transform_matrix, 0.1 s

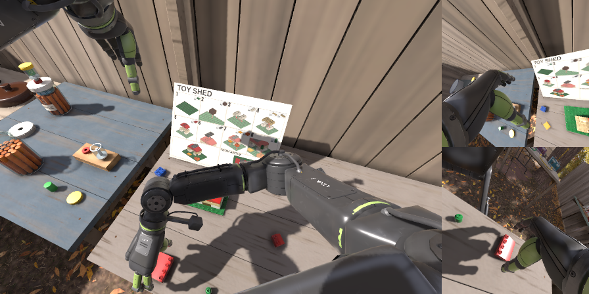R 229 116 59, -1 0 -100, -80 60 1, 90, tips 15 -6 124, 24 99 125, 6 100 126, -10 40 66, -21 39 59. L 528 57 431, 0 0 -100, -100 0 0, 96, tips 15 12 123, 21 -106 124, 4 -106 125, -13 -107 122, -28 -104 102. Base. Camera 98 -19 654, 62 -17 -77, -26 -96 0
right matrix: -0.597 -0.802 -0.006 0.229 -0.802 0.597 0.004 0.116 0.000 0.007 -1.000 0.059; gripper: 0.090; thumb: 0.015 -0.006 0.124; index: 0.024 0.099 0.125; middle: 0.006 0.100 0.126; ring: -0.010 0.040 0.066; little: -0.021 0.039 0.059
left matrix: 0.000 -1.000 -0.002 0.528 -1.000 0.000 0.000 0.057 0.000 0.002 -1.000 0.431; gripper: 0.096; thumb: 0.015 0.012 0.123; index: 0.021 -0.106 0.124; middle: 0.004 -0.106 0.125; ring: -0.013 -0.107 0.122; little: -0.028 -0.104 0.102
base: 0.000 0.000 0.000

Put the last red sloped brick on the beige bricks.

right matrix: -0.597 -0.803 -0.006 0.229 -0.803 0.597 0.004 0.117 0.000 0.007 -1.000 0.039; gripper: 0.081; thumb: 0.015 -0.001 0.124; index: 0.024 0.094 0.125; middle: 0.006 0.096 0.126
